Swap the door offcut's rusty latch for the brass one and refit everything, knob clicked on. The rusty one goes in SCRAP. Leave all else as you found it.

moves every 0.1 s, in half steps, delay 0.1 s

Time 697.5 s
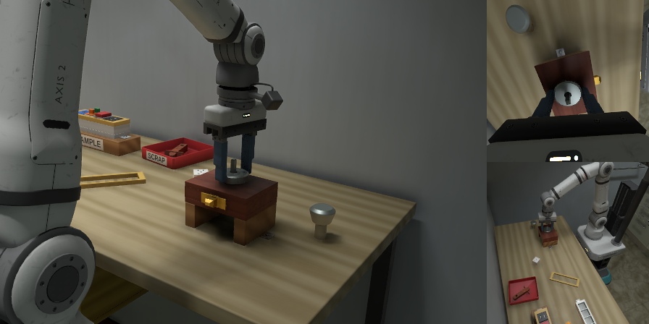C519 R497577454498600501423499436054e454476383

R500500500500618500500
R500500500500618500500
R500500500500618500500
R500500500500618500500
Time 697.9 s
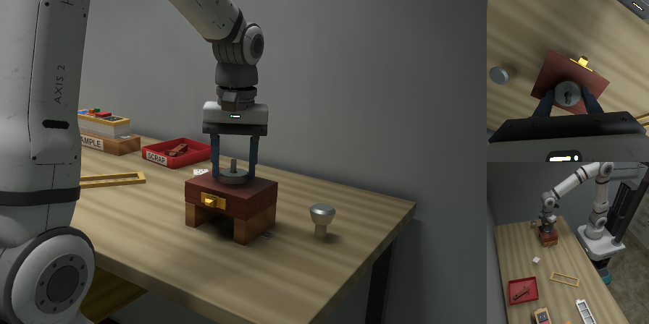C519 R497578454499600501402499522054e453476383

R500500500500618500500
R500500500500620500500
R500500500500620500500
R500500500500620500500
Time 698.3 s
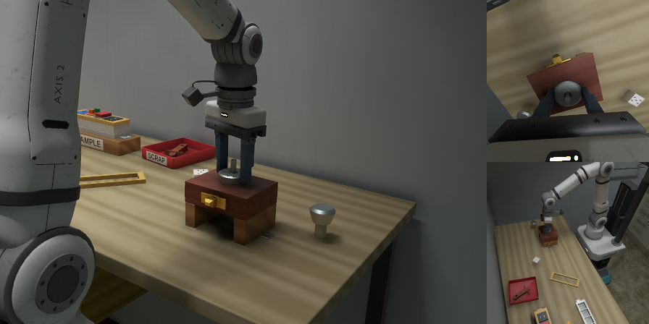C519 R497578454500600501441499581054e453476383

R500500500500618500500
R500500500500618500500
R500500500500618500500
R501500498500620500500
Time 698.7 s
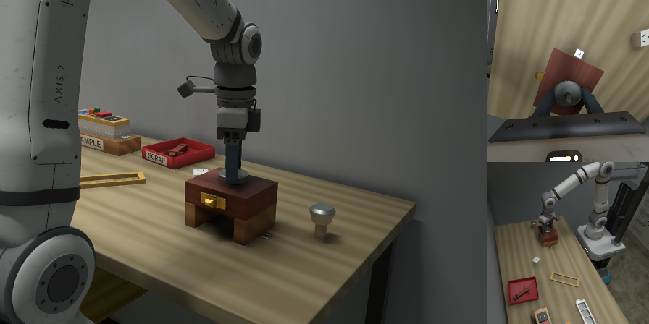C519 R497578454500600500529500596054e453476383

R501500498500620500500
R501500498500618500500
R501502498500618500500
R501502498500618500500
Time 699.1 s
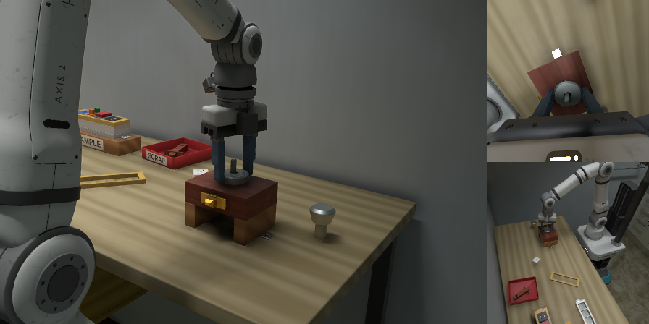C519 R497578454500600500590500545054e454476384

R501502498500618500500
R501502498500606500500
R501502498500588500500
R501502498500552500500
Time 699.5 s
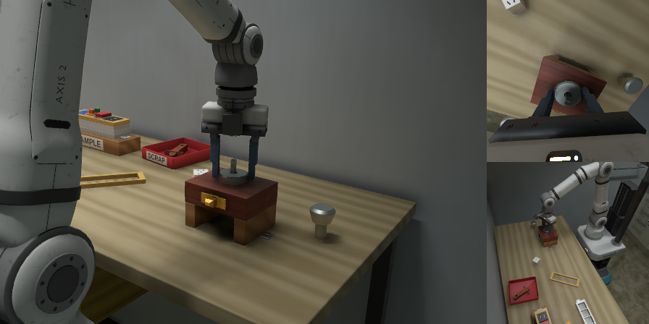C519 R497578454499600499598500480054e454476384

R501500498500522500500
hold
hold
R501502498500500500510
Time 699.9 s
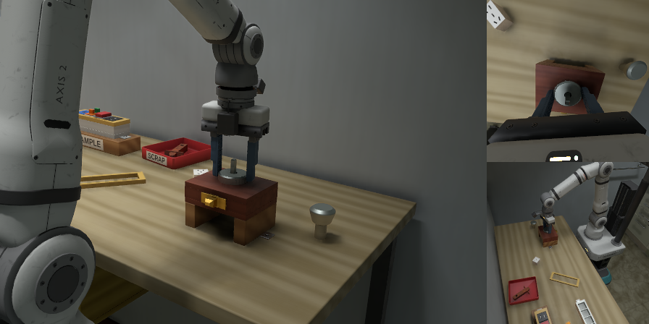C519 R497578454499600499593500464054e454476384

hold
hold
hold
R498498499500494500500
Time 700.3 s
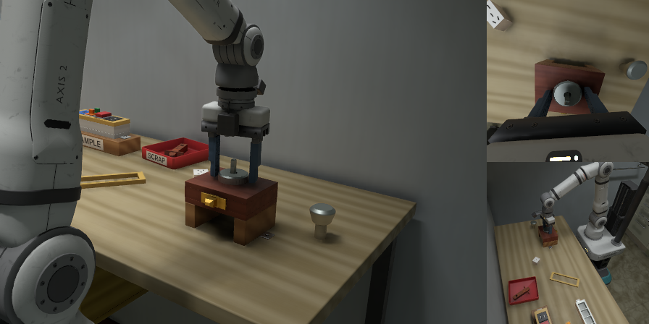C519 R498578453499600499593500464064e454476384

R500498500500468500500
R500500500500436500500
R500500500500406500500
R500500500500390500500
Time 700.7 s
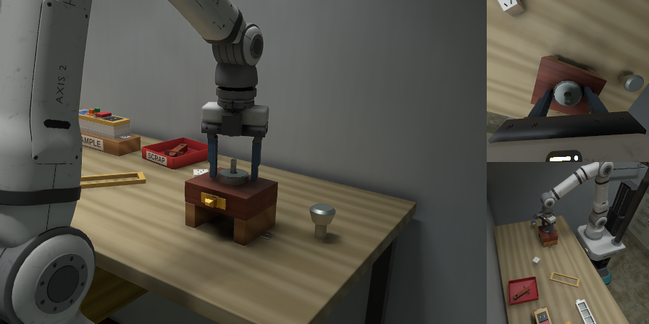C519 R498578453500600499600500492064e454476384

R500498500500384500500
R500500500500382500500
R500500500500382500500
R500500500500380500500
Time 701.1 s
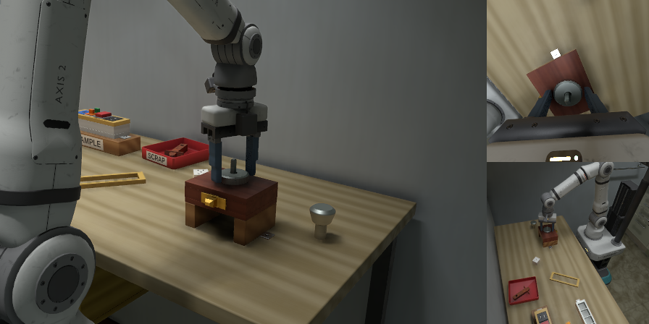C519 R498578453500600500575500566064e454476383

R500500500500380500500
R500500500500382500500
R500500500500382500500
R499500502500382500500
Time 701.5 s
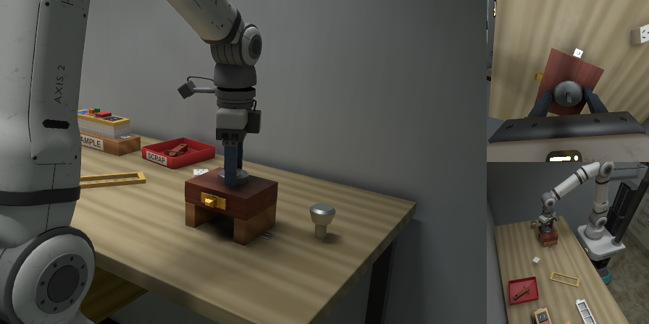C519 R498578453500600501503499600064e453476383

R499500502500380500500
R500500500500382500500
R500500500500382500500
R500500500500382500500
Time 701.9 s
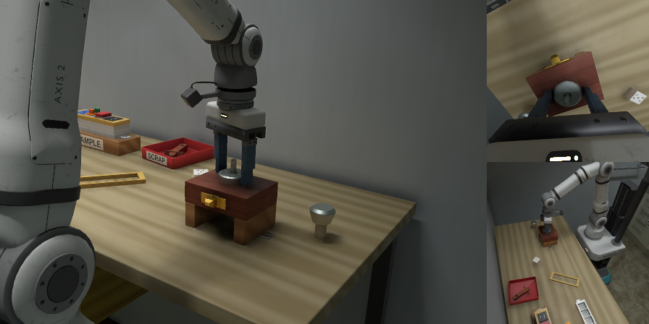C519 R498578454500600502429499570064e453476383

R500498500500380500500
R500498500501380498500
R500500500501382498500
R498500499500382500500
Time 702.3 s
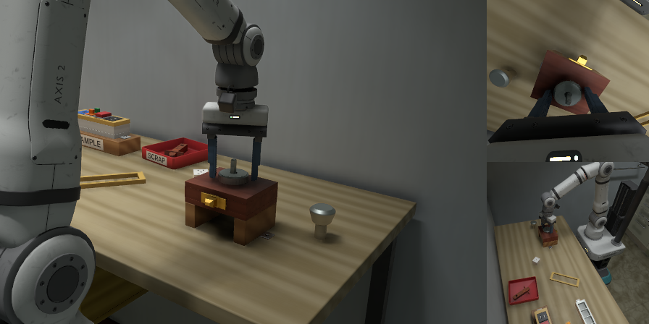C519 R497578454499600502401499486064e454476383

R500500500498382499500
R501500498500380500500
R500500500500380500500
R501500498500382500500
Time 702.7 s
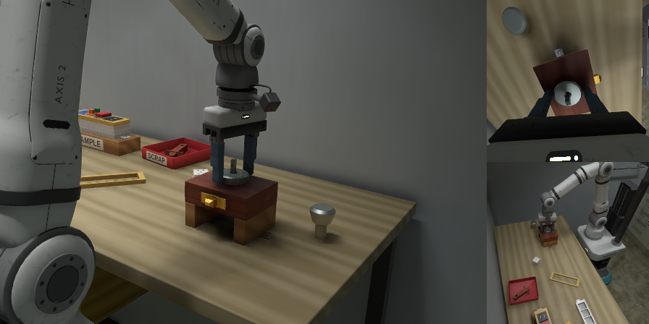C519 R497578454498600501435500424064e454476383

R500500500500382500500
R498500499500382500500
R500498500500380500500
R500498500501384498500
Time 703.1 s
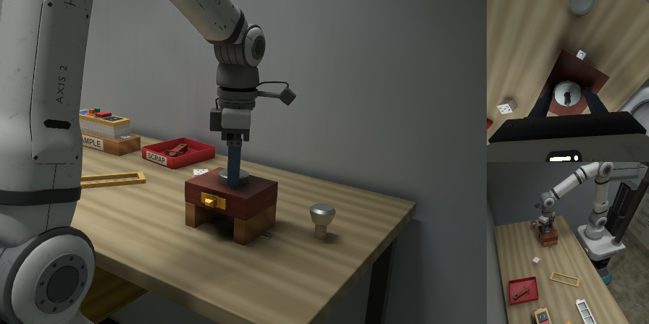C519 R497578454498600500511500401064e454476384

R500500500501396498500
R500500500500414500500
R500500500500446500500
hold
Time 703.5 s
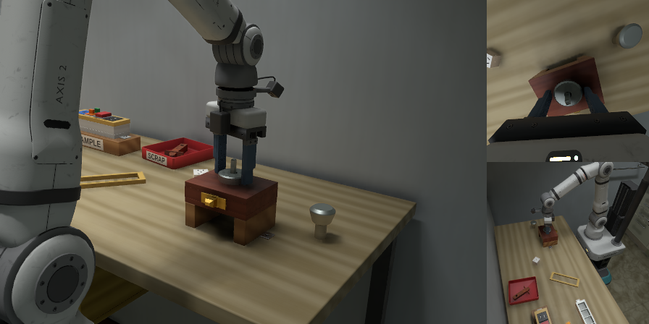C519 R497578454499600499570500429064e454476384

R501500498500496500500
R500500500500500500482
R500500500
hold
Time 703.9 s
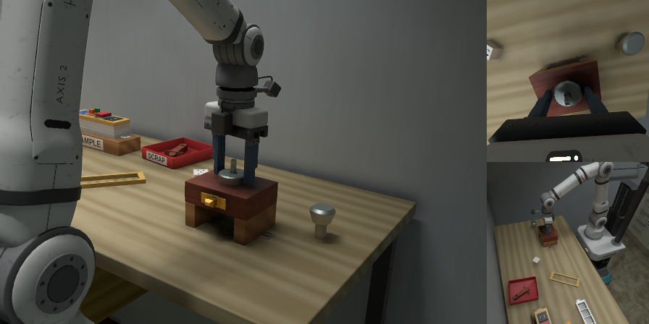C519 R498578454499600499574500432064e454476384

hold
hold
hold
hold
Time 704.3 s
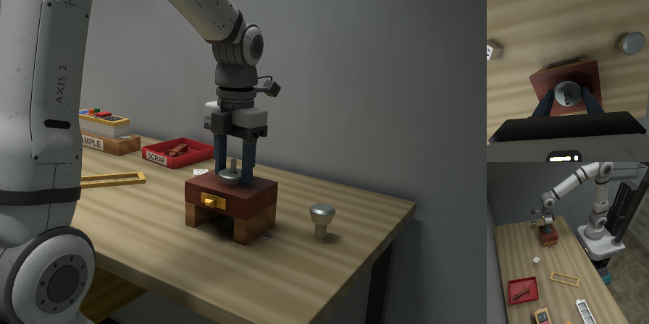C519 R497578453499600500574500432054e454476384

hold
R500500500500506500500
R500500500500532500500
R500500500500564500500
R500500500500592500500
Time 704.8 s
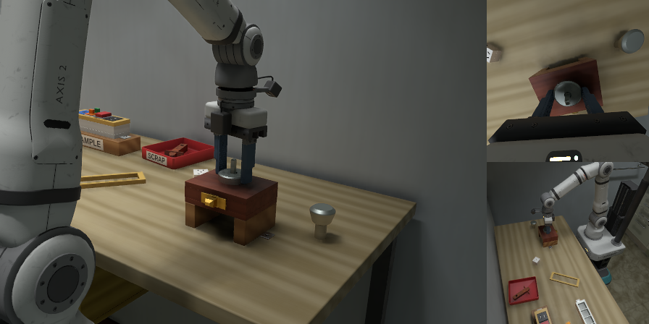C519 R497578453499600500568500427054e454476384

R500500500500610500500
R500500500500618500500
R500500500500618500500
R500500500502618501500
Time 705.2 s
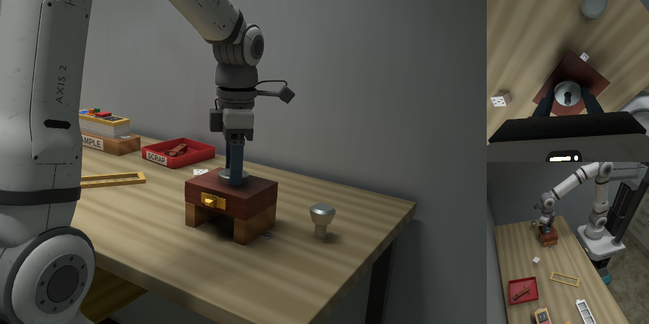C519 R497578454499600500504500400054e454476384

R500500500502618501500
R500500500502618501500
R500500500502618501500
R500500500502620501500
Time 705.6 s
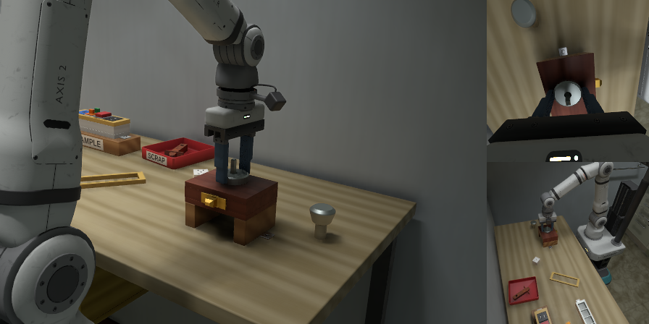C519 R497578454498600501423499436054e454476384

R500500500502620501500
R500500500500620500500
R500500500500618500500
R500500500500618500500
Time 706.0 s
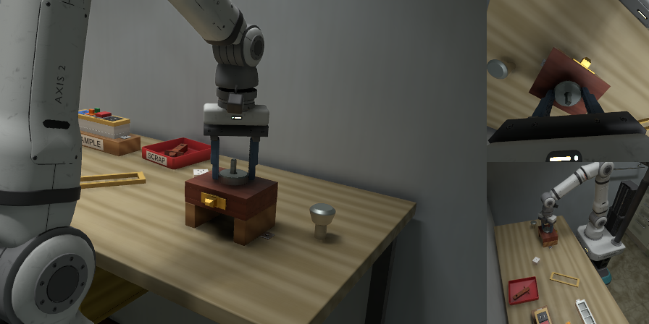C519 R497578454499600502400499503054e454476383

R500500500500618500500
R500500500500618500500
R500500500500620500500
R500500500500620500500
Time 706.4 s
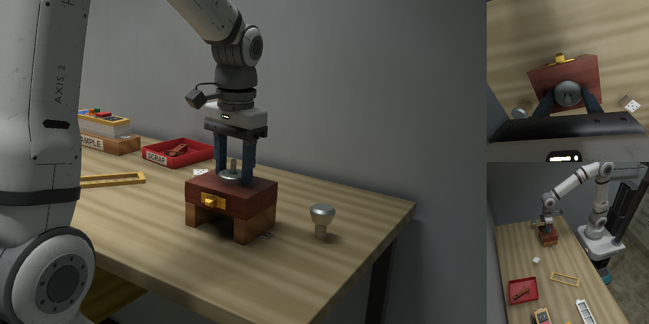C519 R498578454500600501433499574054e454476383

R500500500500618500500
R500500500500618500500
R500500500500618500500
R500500500500620500500
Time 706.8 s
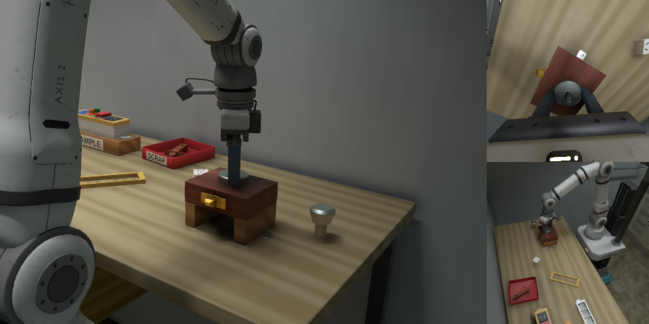C519 R498578454501600501509499600054e454476383

R500500500500620500500
R500500500500618500500
R500500500500618500500
R500500500500618500500
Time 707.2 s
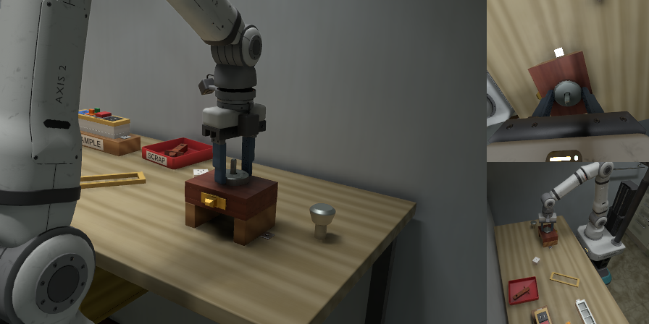C519 R498578453500600499585500553054e454476384

R500500500500618500500
R500500500500606500500
R500500500500588500500
R500498500500552500500
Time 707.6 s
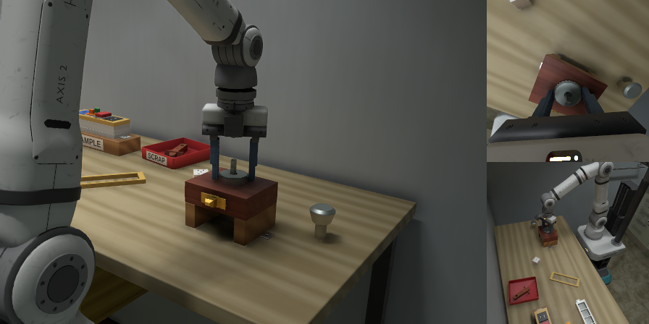C519 R497578453499600499599500487054e454476384

R500498500500522500500
hold
hold
hold
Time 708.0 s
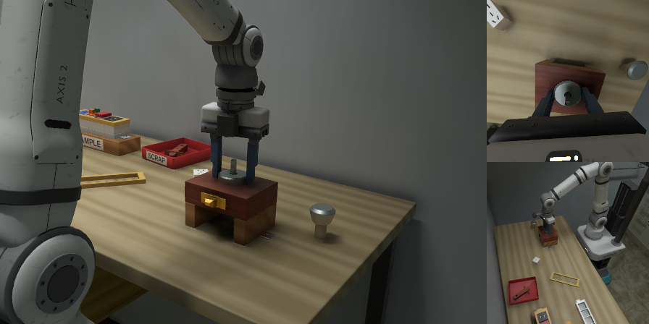C519 R497578453499600499593500464054e454476384

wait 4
R500496500500500500510
R500496500500500500509
hold
hold
R500500500500482500500
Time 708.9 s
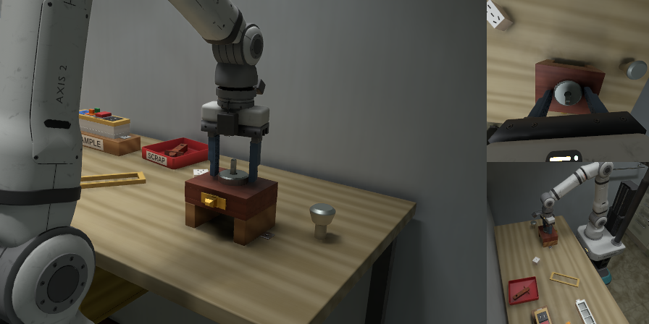C519 R497578453499600499593500464063e454476384

R500500500500452500500
R500500500500422500500
R500500500500402500500
R501500498500390500500
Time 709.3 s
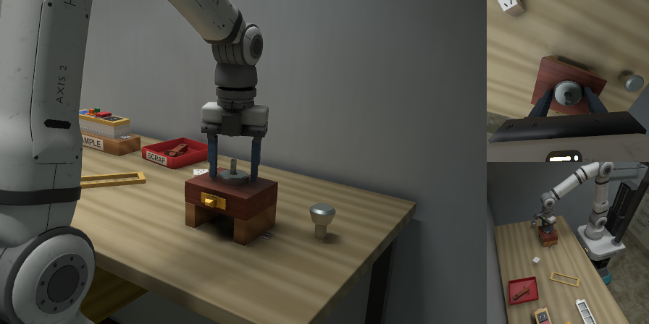C519 R497578454500600499600500492063e454476384

R501500498500384500500
R500500500500384500500
R500500500500384500500
R500500500500384500500
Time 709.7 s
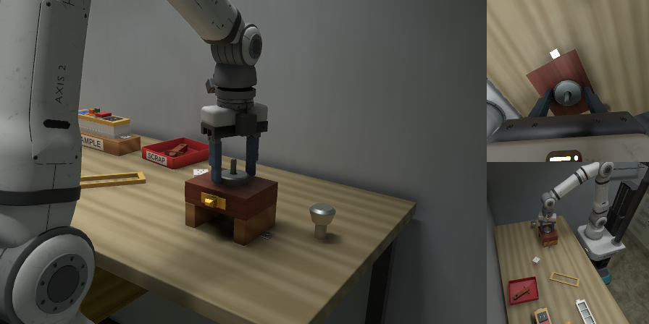C519 R498578453501600500570500571063e454476383

R500500500500384500500
R500498500500384500500
R500498500500384500500
R500498500500386500500
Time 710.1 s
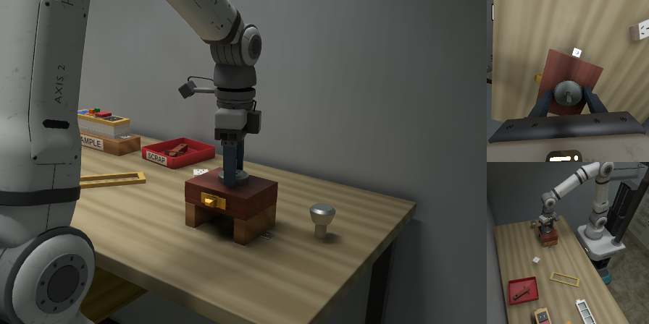C519 R498578453501600501497499600063e453476383

R499500502500386500500
R499500502500384500500
R500500500500384500500
R500500500500384500500
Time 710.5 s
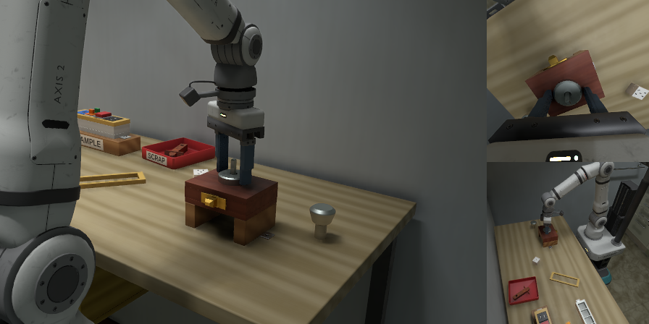C519 R497578454500600502434499575063e453476383

R500500500500384500500
R500500500501392498500
R501500498501404498500
R499498497500432500500
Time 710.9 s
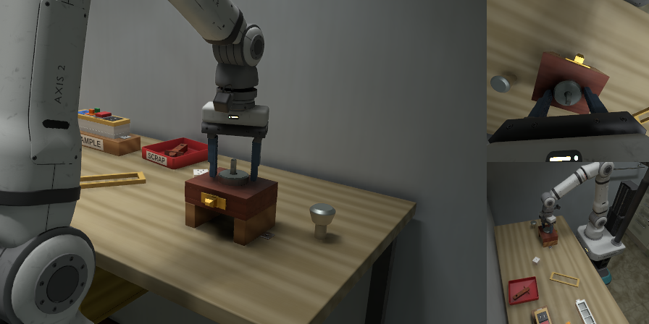C519 R498578454499600502400499506063e454476383

R498498499498464499500
hold
hold
R502500501500502500483
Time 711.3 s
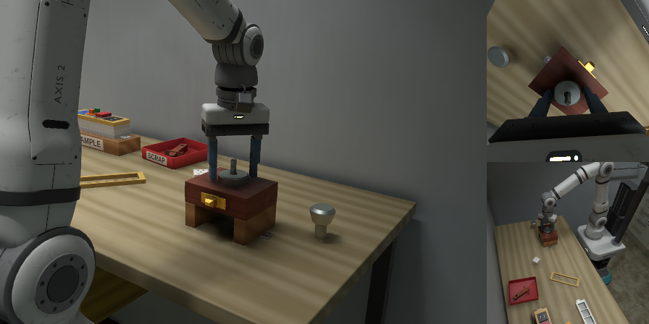C519 R497578454499600501403499475063e453476383

hold
R500500500
hold
hold
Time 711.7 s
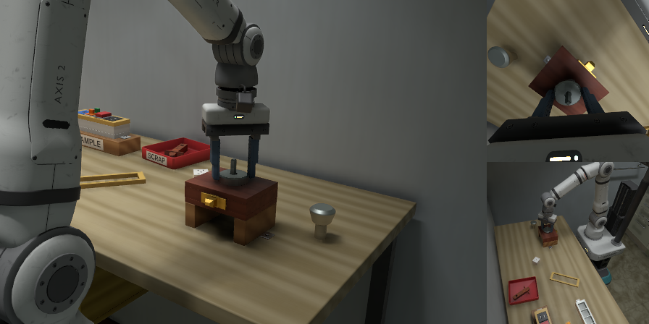C519 R497578454499600501403499475054e454476383

hold
R500500500500512500500
R500500500500536500500
R500500500502558501500
R500500500502576501500
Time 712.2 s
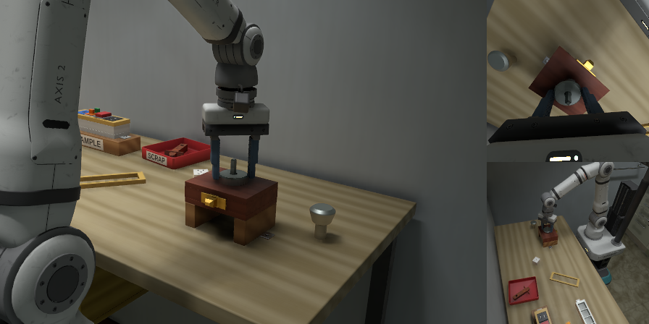C519 R497578454499600501400499491054e454476383

R500500500500584500500
R500500500500586500500
R500500500500586500500
R500500500500588500500
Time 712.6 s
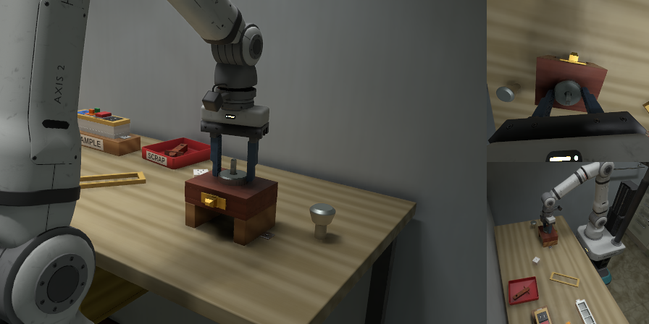C519 R498578454500600502408499539054e453476383

R500500500502588501500
R500500500502588501500
R500500500500588500500
R500500500502588501500
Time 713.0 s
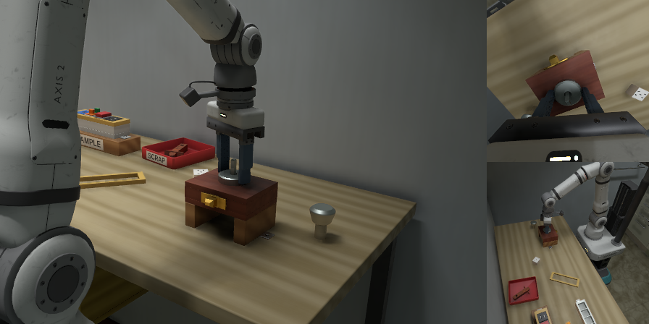C519 R498578454501600501453499588054e453476383

R500500500502588501500
R500500500502588501500
R500500500502578501500
R500500500500472500500
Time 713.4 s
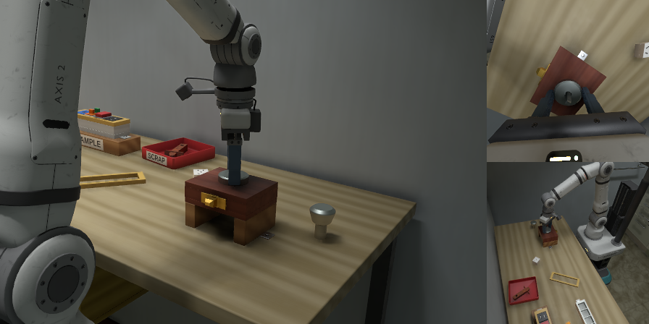C519 R498578454501600500501500600055e453476383

hold
hold
hold
hold
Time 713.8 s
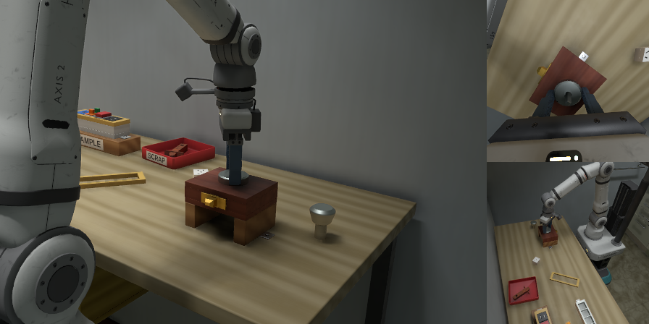C519 R497578454501600501489499599053e453476383

R502500501500528500500
R502500501500558500500
R502500501500576500500
R502500501500572500500
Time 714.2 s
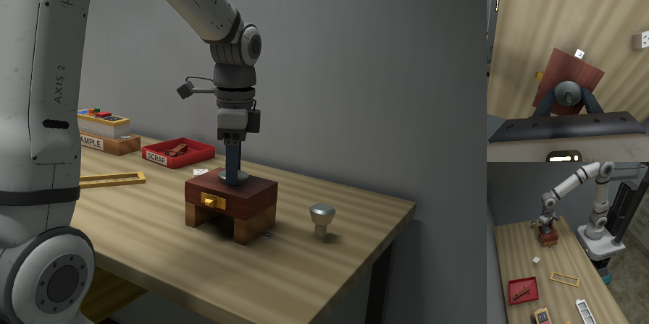C519 R497578454501600500519500598054e453476383

R500500500500550500500
hold
hold
hold
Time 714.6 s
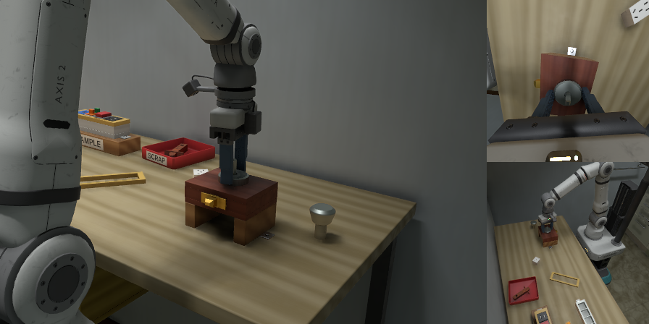C519 R498578454501600500536500593055e454476384

R500498500502512501515
hold
hold
hold
